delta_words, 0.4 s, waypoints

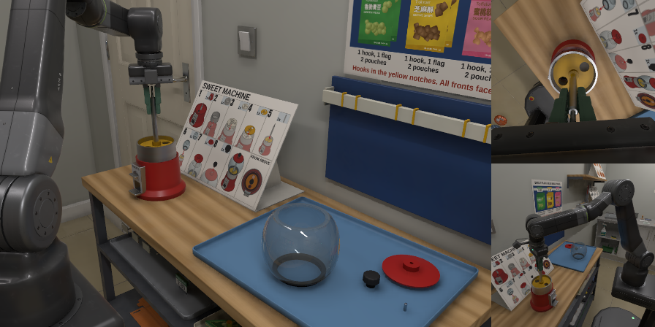R -250 319 1193, 0 100 0, 98 0 21, 13. Base. Camera 560, 0 37 93, 100 0 0

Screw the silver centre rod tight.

R right 0 tipleft 1 open 15 B500500500
